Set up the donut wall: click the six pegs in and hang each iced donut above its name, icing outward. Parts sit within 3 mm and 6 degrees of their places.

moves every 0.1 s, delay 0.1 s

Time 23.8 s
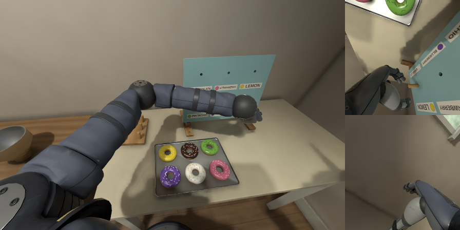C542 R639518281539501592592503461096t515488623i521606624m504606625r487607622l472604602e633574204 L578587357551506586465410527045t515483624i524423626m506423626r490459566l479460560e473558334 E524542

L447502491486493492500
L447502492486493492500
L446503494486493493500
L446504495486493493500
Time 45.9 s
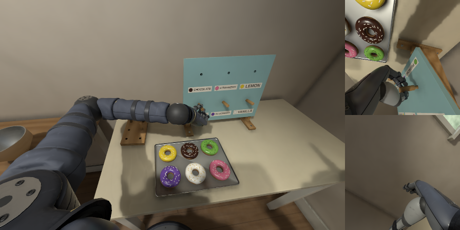C542 R639518281539501592592503461096t515488623i521606624m504606625r487607622l472604602e633574204 L532595362553500585473405517008t515467624i524443625m506444625r490457556l478458551e425572332 E524542

hold
L500500501
hold
Lt501489497i499506498m500505498r500500501
L500499503499500500500t502483495i498510497m500508496r500501501
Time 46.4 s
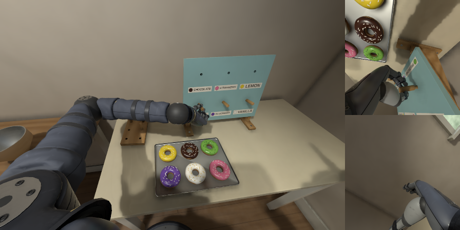C542 R639518281539501592592503461096t515488623i521606624m504606625r487607622l472604602e632574204 L532595363553500585473405517008t515467624i524443625m506444625r490457556l478458551e425572332 E524542

L499499505497500500500t502479493i497511496m500510495
L499500507i497511496
L498501508t503479492r499499499
hold
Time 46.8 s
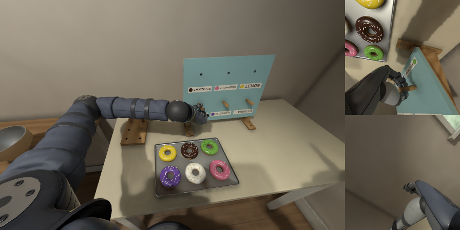C542 R639517281539501592592503461096t515488623i521606624m504606625r487607622l472604602e632574204 L532595364553502584473406520007t514466624i523443625m507444625r490458557l478458551e424571333 E524542

L499501505500499500500
hold
L499500505
hold
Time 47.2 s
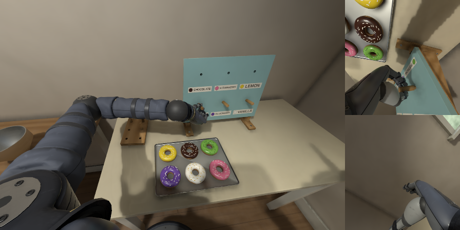C542 R639517281539501592592503461096t515488623i521606624m504606625r487607622l472604602e632574204 L532595365553503585473406520007t514466624i523443625m507444625r489457556l478458551e424571333 E524542

hold
L500500502t503485495i499509497m499508496
L500500500t501495499i500503499m500503499
L501500499t500501500i500499500m500499500
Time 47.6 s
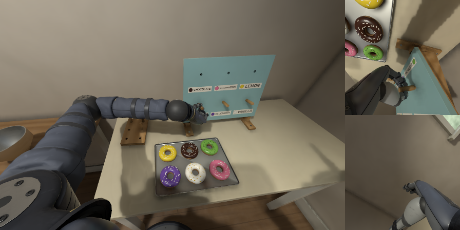C542 R639517281539501592592503461096t515488623i521606624m504606625r487607622l472604602e632574204 L531595365553503585473406520007t514466624i523443625m507444625r489457556l478458551e424571333 E524542

L501499496t500502500i499498500m500498500
L501497490t500503500i499496500m500496500
L502494484t500503500i499496500m500496500
L503491482t500508500i500490500m500489500r500502503l501502503
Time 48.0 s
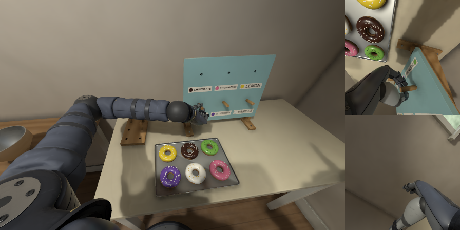C542 R639518281539501592592503461096t515488623i521606624m504606625r487607622l472604602e633574204 L532595363553503585473406520012t514468624i523441626m507442626r489457556l478458551e425571332 E524542

L503490484t501506500m500491500r500501503l500501503
L501489491i501494500r500502506l501502506
L500488497r500501503l500501503e501490502
L500491501r501503504l500500502
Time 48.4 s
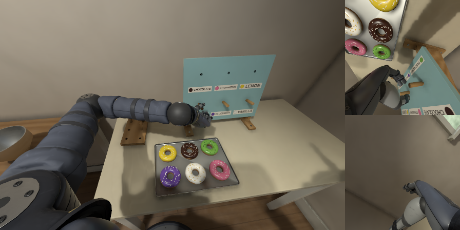C542 R639518281539501592592503461096t515488623i521606624m504606625r487607622l472604602e632574204 L533591356553502585473406520028t515475624i523432626m507432625r490458559l478459553e427570333 E524542

L500495503r501502503l500500502
L499499505r500501503
L499501507
L498502510r500499502l501501502
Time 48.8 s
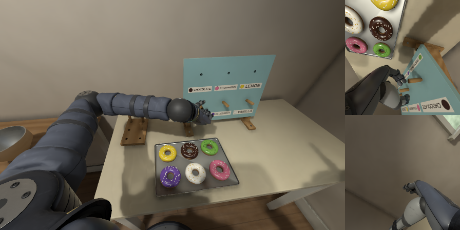C542 R639518281539501592592503461096t515488623i521606624m504606625r487607622l472604602e632574204 L533588357553502585473406520029t515476624i524431626m507431625r490461564l478460557e427567334 E524542

L497502512l501500501
L496503516
L495505517l500500501
L495504516
